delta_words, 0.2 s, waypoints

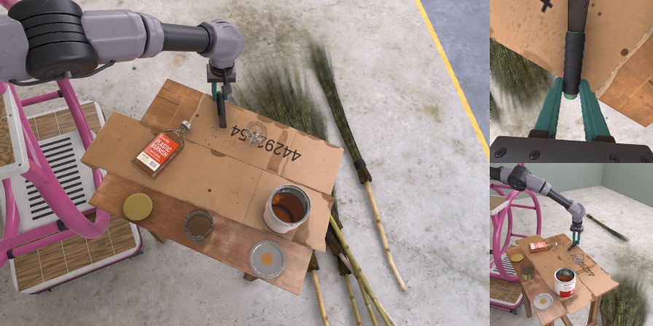R 8 871 595, 0 100 1, -99 0 -10, 24. Camera 1624, 9 92 39, 100 -10 0

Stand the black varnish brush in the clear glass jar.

R left 3 up 32 near 23 tipaway 4 tipleft 1 close 24
